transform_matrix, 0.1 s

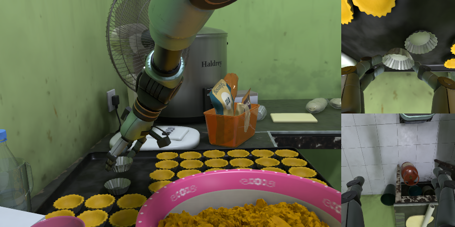R 544 -237 981, 0 0 -100, 0 100 0, 126, tips 0 -75 146, 12 74 147, -12 74 147. L 340 769 890, 25 53 -81, -95 29 -10, 55, tips 0 36 146, 12 -37 147, -12 -35 147. Camera -350 526 1158, 96 16 -22, 15 -99 -5
right matrix: -1.000 -0.001 -0.002 0.544 -0.001 1.000 -0.002 -0.237 0.002 -0.002 -1.000 0.981; gripper: 0.126; thumb: 0.000 -0.075 0.146; index: 0.012 0.074 0.147; middle: -0.012 0.074 0.147
left matrix: -0.184 -0.951 0.249 0.340 -0.795 0.293 0.531 0.769 -0.578 -0.100 -0.810 0.890; gripper: 0.055; thumb: 0.000 0.036 0.146; index: 0.012 -0.037 0.147; middle: -0.012 -0.035 0.147

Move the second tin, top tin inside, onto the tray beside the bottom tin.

right matrix: -1.000 -0.001 -0.001 0.544 -0.001 1.000 -0.001 -0.237 0.001 -0.001 -1.000 0.982
left matrix: -0.267 -0.915 0.302 0.372 -0.772 0.391 0.502 0.772 -0.577 -0.099 -0.810 0.879; gripper: 0.051; thumb: 0.000 0.034 0.145; index: 0.012 -0.034 0.146
